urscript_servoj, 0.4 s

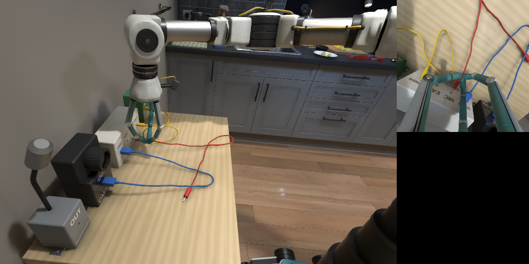R joints 83 27 -80 60 -101 89 116, 682 -132 57, 5 0 -100, -11 99 0, 0, tips 0 -10 199, 2 2 200, -5 4 198. Torso joints 364. Camera 481 338 445, 9 -81 -58, -99 -15 6
servoj([1.4438, 0.4756, -1.3980, 1.0556, -1.7694, 1.5446, 2.0249])
rq_move(254)
set_thumb([0.000, -0.010, 0.199])
set_index([0.002, 0.002, 0.200])
set_middle([-0.005, 0.004, 0.198])
set_torso([0.364])

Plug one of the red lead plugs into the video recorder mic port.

servoj([1.4418, 0.4730, -1.3986, 1.0496, -1.7744, 1.5351, 2.0218])
rq_move(253)
set_thumb([0.000, 0.001, 0.195])
set_index([-0.013, -0.008, 0.192])
set_middle([0.005, -0.002, 0.194])
